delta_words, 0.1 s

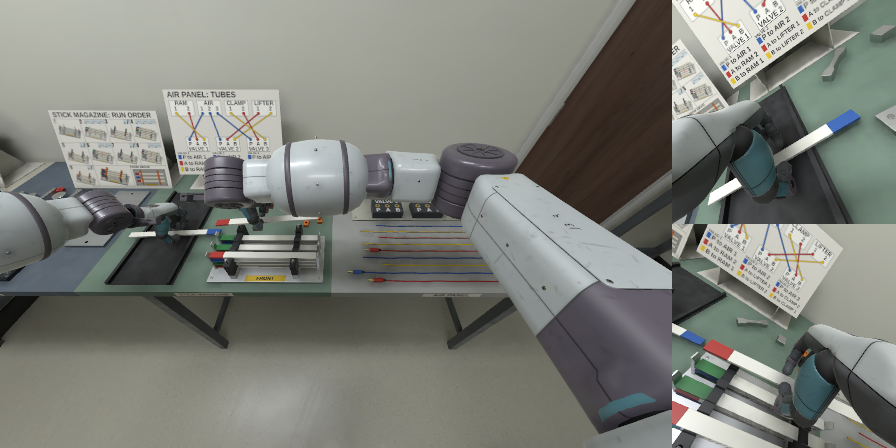R -213 483 451, 1 100 -1, 4 0 100, 5, tips 24 39 134, 28 74 135, 9 56 78. L -542 603 499, 0 100 0, 5 0 -100, 15, tips 25 -33 133, 26 -83 135, 9 -55 92. Base. Head 0 48. Camera 1435, 0 74 67, 100 0 0

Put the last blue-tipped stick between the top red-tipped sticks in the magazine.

R left 8 down 6 near 6 tipaway 0 close 5t501507497i501493496m500500500 L right 1 down 1 tipaway 0 open 1t500500500i500500500m500500500 B500500500 E500500
